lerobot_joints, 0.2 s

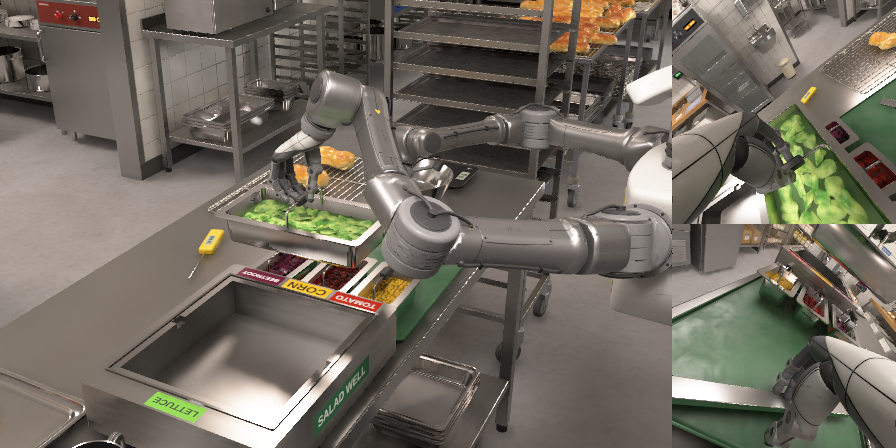R joints 79 38 -67 86 101 -65 -31, 676 -10 28, 0 -9 -100, -1 100 -9, 35, tips 10 0 134, 24 51 133, 6 51 128, -11 35 102. L joints 82 74 -51 100 81 -91 49, 677 358 278, -13 -1 -99, -99 -8 13, 8, tips 17 -39 135, 26 -64 132, 6 -64 131, -11 -77 131. Torso joints 666. Base. Camera -183 1537 921, 50 -75 -44, -84 -55 -2
{"right_j1.pos": 78.8, "right_j2.pos": 37.8, "right_j3.pos": -66.7, "right_j4.pos": 86.4, "right_j5.pos": 101.3, "right_j6.pos": -64.9, "right_j7.pos": -30.7, "right_grip.pos": 33, "right_thumb_x.pos": 10.3, "right_thumb_y.pos": 0.1, "right_thumb_z.pos": 133.7, "right_index_x.pos": 23.9, "right_index_y.pos": 51.0, "right_index_z.pos": 132.5, "right_middle_x.pos": 5.6, "right_middle_y.pos": 50.9, "right_middle_z.pos": 128.3, "right_ring_x.pos": -10.6, "right_ring_y.pos": 34.9, "right_ring_z.pos": 102.3, "left_j1.pos": 82.4, "left_j2.pos": 73.6, "left_j3.pos": -51.3, "left_j4.pos": 100.2, "left_j5.pos": 81.2, "left_j6.pos": -91.4, "left_j7.pos": 48.7, "left_grip.pos": 8, "left_thumb_x.pos": 16.6, "left_thumb_y.pos": -39.3, "left_thumb_z.pos": 134.9, "left_index_x.pos": 25.8, "left_index_y.pos": -63.8, "left_index_z.pos": 132.3, "left_middle_x.pos": 6.2, "left_middle_y.pos": -63.7, "left_middle_z.pos": 131.2, "left_ring_x.pos": -11.2, "left_ring_y.pos": -76.6, "left_ring_z.pos": 131.3, "t1.pos": 666.1, "forward.pos": 0.0, "left.pos": 0.0, "turn_left.pos": 0.0}

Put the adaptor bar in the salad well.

{"right_j1.pos": 78.5, "right_j2.pos": 37.6, "right_j3.pos": -66.9, "right_j4.pos": 86.2, "right_j5.pos": 101.3, "right_j6.pos": -64.8, "right_j7.pos": -31.0, "right_grip.pos": 39, "right_thumb_x.pos": 10.3, "right_thumb_y.pos": 2.4, "right_thumb_z.pos": 134.5, "right_index_x.pos": 24.4, "right_index_y.pos": 56.7, "right_index_z.pos": 134.5, "right_middle_x.pos": 6.6, "right_middle_y.pos": 60.9, "right_middle_z.pos": 134.3, "right_ring_x.pos": -10.6, "right_ring_y.pos": 34.8, "right_ring_z.pos": 102.2, "left_j1.pos": 82.7, "left_j2.pos": 73.4, "left_j3.pos": -51.2, "left_j4.pos": 99.8, "left_j5.pos": 81.3, "left_j6.pos": -91.6, "left_j7.pos": 48.6, "left_grip.pos": 0, "left_thumb_x.pos": 21.6, "left_thumb_y.pos": -63.9, "left_thumb_z.pos": 125.5, "left_index_x.pos": 23.6, "left_index_y.pos": -53.5, "left_index_z.pos": 128.2, "left_middle_x.pos": 5.8, "left_middle_y.pos": -53.1, "left_middle_z.pos": 125.9, "left_ring_x.pos": -11.2, "left_ring_y.pos": -76.6, "left_ring_z.pos": 131.3, "t1.pos": 666.1, "forward.pos": 0.0, "left.pos": -0.2, "turn_left.pos": 0.0}
